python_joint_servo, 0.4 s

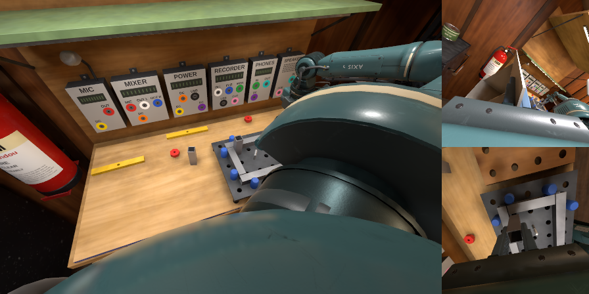R joints 66 116 -87 107 -85 69 110, 215 -585 138, 0 0 -100, -86 50 0, 25. L joints 49 124 -77 88 26 83 99, 294 539 409, 70 -71 -1, -62 -62 48, 3. Torso joints 465. Base. Head -49 48. Camera 81 -59 551, 44 -50 -74, -75 -66 0
right.servo_j([1.155, 2.030, -1.516, 1.862, -1.480, 1.213, 1.919])
right.gripper.move(0.025)
left.servo_j([0.861, 2.163, -1.346, 1.530, 0.449, 1.457, 1.721])
left.gripper.move(0.003)
torso.move(0.465)
base.move(0.000, 0.000, 0.000)
head.move(-0.850, 0.840)

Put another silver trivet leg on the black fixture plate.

right.servo_j([1.132, 1.996, -1.571, 1.848, -1.504, 1.142, 1.935])
right.gripper.move(0.000)
left.servo_j([0.866, 2.161, -1.352, 1.530, 0.459, 1.460, 1.720])
left.gripper.move(0.000)
